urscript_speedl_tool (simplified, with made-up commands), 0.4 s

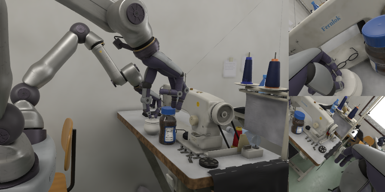R 51 136 655, -1 100 0, 86 1 52, 81, tips 16 3 137, 27 100 138, 6 100 138, -11 30 88. L 48 307 1220, -1 100 -1, -89 -1 -47, 11, tips 17 -38 137, 24 -66 137, 6 -63 137, -11 -28 70. Camera 394, 0 17 99, 100 -2 0

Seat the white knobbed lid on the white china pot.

right: speedl(in_tool([0.000, 0.000, 0.000, 0.00, 0.00, 0.00]), a=5)
right: rq_move(61)
right: set_thumb([0.000, 0.000, 0.000])
right: set_index([0.000, 0.000, 0.000])
right: set_middle([0.000, 0.000, 0.000])
right: set_ring([0.000, 0.000, 0.000])
left: speedl(in_tool([0.000, 0.000, 0.015, 0.00, 0.00, 0.00]), a=5)
left: rq_move(255)
left: set_thumb([0.000, 0.000, 0.000])
left: set_index([0.000, 0.000, 0.000])
left: set_middle([0.000, 0.000, 0.000])
left: set_ring([0.000, 0.000, 0.000])
